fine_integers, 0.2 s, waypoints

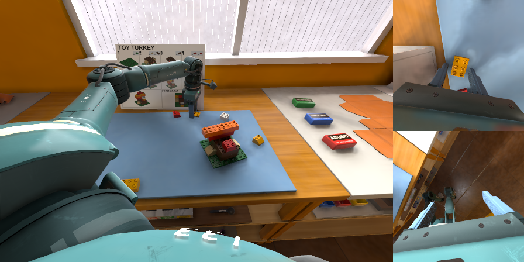R 359 -319 300, 0 0 -100, 0 -100 0, 110. L 548 422 22, 0 0 -100, -92 -40 0, 48. Base. Head 38 41. Camera 96 52 416, 59 46 -66, 61 -79 0
35888,-31913,30035,-31409,-6,-4,11000,54793,42159,2173,26305,-17161,-33,4832,0,0,0,6602,7195

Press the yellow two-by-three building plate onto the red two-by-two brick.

35889,-31921,30031,-31410,-4,-6,11000,54793,42159,2173,26306,-17158,-25,832,10,-9,0,6589,7194
